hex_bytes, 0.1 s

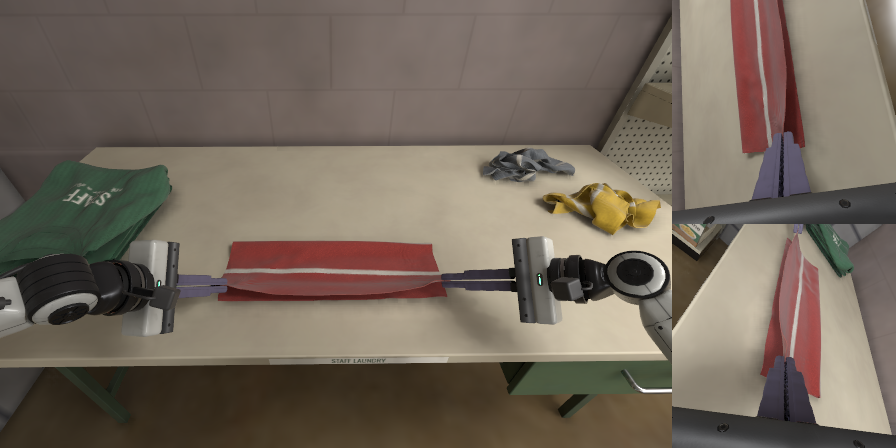R 213 471 398, -71 54 44, -1 -64 77, 2. L -216 470 385, 33 72 61, 1 64 -77, 2. Base. Head 0 40. Camera 1335, 0 64 77, 100 0 0

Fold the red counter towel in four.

7F67D680C800800800F8E7F9824811800800800F83800800800800800
